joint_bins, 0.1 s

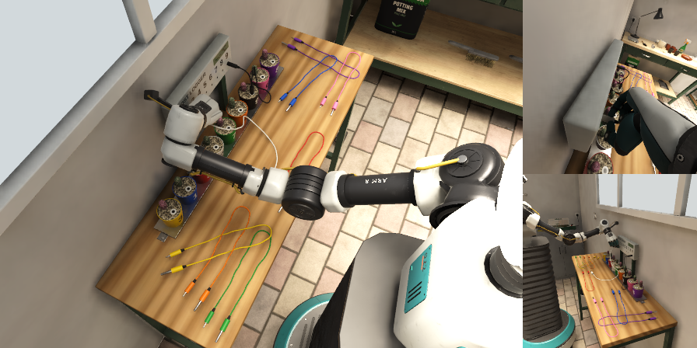R joints 50 0 54 -45 -93 104, 626 -357 193, 33 -15 -93, -24 -97 7, 0, tips 14 36 106, 18 56 109, 6 45 63, -10 43 56, -22 41 51. Torso joints 429. Base. Camera 248 241 1064, 16 -48 -86, -95 -30 -1

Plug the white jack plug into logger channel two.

128 128 128 128 128 128 12 128 126 128 128 130 128 128 128 128 128 128 128 128 128 128 128 128 128 128
